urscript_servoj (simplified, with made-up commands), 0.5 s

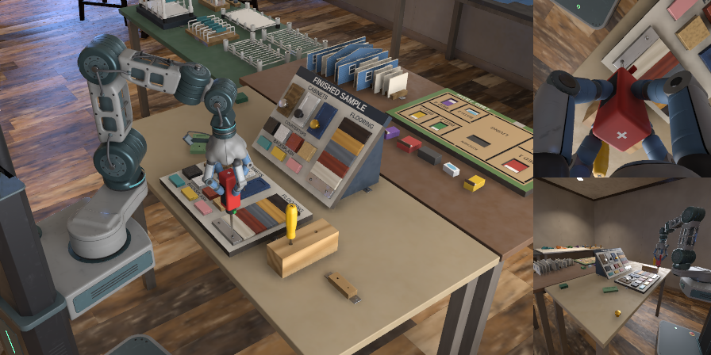R joints -26 82 -8 121 0 65 -43, 370 -160 211, 2 -2 -100, 98 -21 2, 35, tips 0 -27 156, 27 0 156, 0 27 157, -27 0 156. Torso joints 575. Base. Camera -488 -1103 1137, 59 56 -58, 68 -73 -1
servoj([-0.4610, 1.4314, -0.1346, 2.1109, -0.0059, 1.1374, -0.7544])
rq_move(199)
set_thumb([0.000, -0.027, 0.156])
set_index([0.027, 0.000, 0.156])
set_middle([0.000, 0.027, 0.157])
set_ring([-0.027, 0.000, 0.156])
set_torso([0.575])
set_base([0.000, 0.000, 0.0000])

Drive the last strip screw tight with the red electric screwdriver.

servoj([-0.4628, 1.4323, -0.1271, 2.1255, -0.0059, 1.1170, -0.7524])
rq_move(223)
set_thumb([0.000, -0.008, 0.147])
set_index([-0.006, 0.001, 0.136])
set_middle([0.000, -0.007, 0.137])
set_ring([0.007, 0.001, 0.136])
